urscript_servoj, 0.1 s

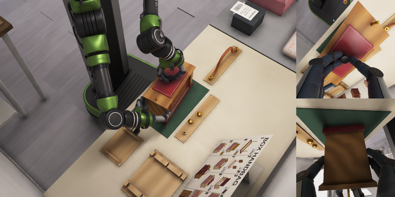R joints 46 10 48 67 -76 127, 415 -311 873, 0 81 -59, -100 0 0, 94, tips 0 -55 146, 12 56 147, -12 56 147. L joints -59 27 56 -40 -85 -84, 420 -204 955, 0 0 -100, 84 54 0, 14, tips 0 15 145, 12 -16 147, -12 -15 146. Torso joints 835. Base. Camera 763 -846 2039, -29 41 -86, 85 52 -4
servoj([0.7994, 0.1781, 0.8448, 1.1670, -1.3291, 2.2092]) # right
rq_move(64) # right
set_thumb([0.000, -0.055, 0.146]) # right
set_index([0.012, 0.056, 0.147]) # right
set_middle([-0.012, 0.056, 0.147]) # right
servoj([-1.0280, 0.4710, 0.9697, -0.7014, -1.4870, -1.4638]) # left
rq_move(227) # left
set_thumb([0.000, 0.015, 0.145]) # left
set_index([0.012, -0.016, 0.147]) # left
set_middle([-0.012, -0.015, 0.146]) # left
set_torso([0.835])
set_base([0.000, 0.000, 0.0000])

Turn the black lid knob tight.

servoj([0.7993, 0.1788, 0.8430, 1.1677, -1.3289, 2.2076]) # right
rq_move(94) # right
set_thumb([0.000, -0.045, 0.147]) # right
set_index([0.012, 0.047, 0.148]) # right
set_middle([-0.012, 0.048, 0.148]) # right
servoj([-1.0281, 0.4514, 1.0017, -0.7042, -1.4466, -1.5321]) # left
rq_move(255) # left
set_thumb([0.000, 0.007, 0.142]) # left
set_index([0.012, -0.007, 0.144]) # left
set_middle([-0.012, -0.009, 0.144]) # left
set_base([0.000, 0.000, 0.0002])
